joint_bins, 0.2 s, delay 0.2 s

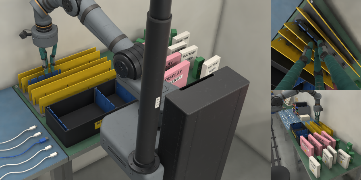R joints -1 -8 60 65 -18 64 82, 684 81 107, -1 0 -100, 100 -1 -1, 18. Torso joints 827. Base. Camera -621 689 1187, 59 -49 -64, -60 -80 6

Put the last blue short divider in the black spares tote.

129 128 132 130 132 118 129 35 128 128 128 128
